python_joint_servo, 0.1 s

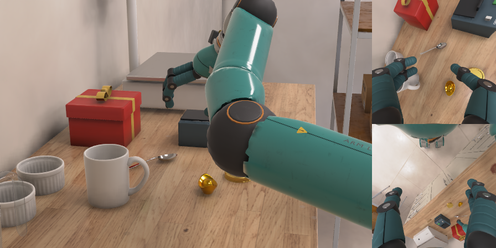R joints 165 41 -70 78 139 -115 0, 303 16 353, 0 0 -100, 0 100 0, 126, tips 0 -75 146, 12 74 147, -12 74 147. L joints 114 57 -54 77 -121 91 -74, 722 233 152, 60 15 -78, -29 -88 -39, 65, tips 0 41 141, 12 -41 142, -12 -41 142. Torso joints 382. Camera -119 778 459, 80 -51 -33, -54 -84 -1
right.servo_j([2.881, 0.721, -1.215, 1.365, 2.426, -2.007, -0.005])
right.gripper.move(0.126)
right.move_thumb(0.000, -0.075, 0.146)
right.move_index(0.012, 0.074, 0.147)
right.move_middle(-0.012, 0.074, 0.147)
left.servo_j([1.983, 1.000, -0.950, 1.351, -2.104, 1.590, -1.299])
left.gripper.move(0.065)
left.move_thumb(0.000, 0.041, 0.141)
left.move_index(0.012, -0.041, 0.142)
left.move_middle(-0.012, -0.041, 0.142)
torso.move(0.382)

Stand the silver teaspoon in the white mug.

left.servo_j([1.978, 0.944, -0.965, 1.184, -2.130, 1.496, -1.352])
left.gripper.move(0.066)
left.move_thumb(0.000, 0.042, 0.141)
